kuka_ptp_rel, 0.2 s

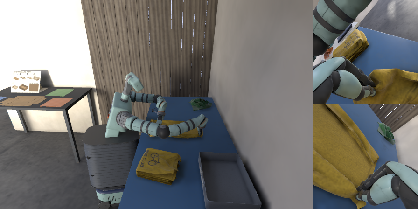R joints 93 65 -60 61 138 -82 -32, 696 -277 34, 5 -2 -100, 39 92 0, 0, tips 11 32 105, 18 40 105, 3 41 106. L joints 108 12 -60 89 112 -77 12, 380 -227 73, -1 -5 -100, 30 95 -5, 0, tips 12 -31 105, 18 -41 105, 3 -40 105. Torso joints 91. Base. Camera 202 -1407 848, 13 90 -42, 99 -15 -2

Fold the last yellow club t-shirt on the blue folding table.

R: PTP_REL {A1 0.93, A2 -0.59, A3 -0.32, A4 -0.51, A5 -0.08, A6 -0.71, A7 0.91}
L: PTP_REL {A1 1.02, A2 1.97, A3 1.09, A4 1.28, A5 2.26, A6 -1.23, A7 0.58}
